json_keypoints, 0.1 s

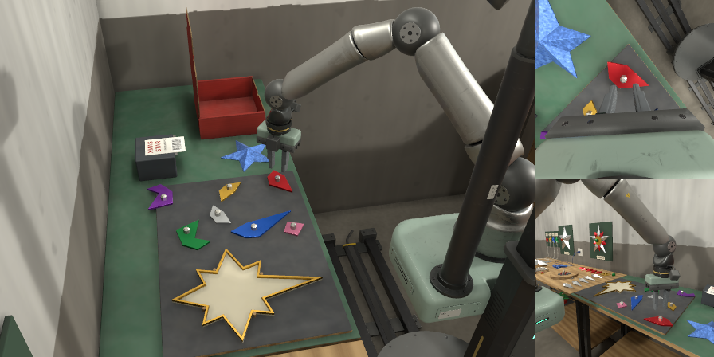R 418 426 72, 0 0 -100, -60 -80 0, 28. Base. Camera -705 670 960, 76 -15 -63, -18 -98 1
{"arm": {"points": [418.7, 426.3, 191.7, 432.7, 445.6, 71.6, 403.7, 407.1, 71.7]}, "base": [0.0, 0.0, 0.000]}

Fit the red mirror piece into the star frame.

{"arm": {"points": [418.6, 426.4, 189.8, 433.2, 445.6, 69.8, 404.1, 407.2, 69.8]}}
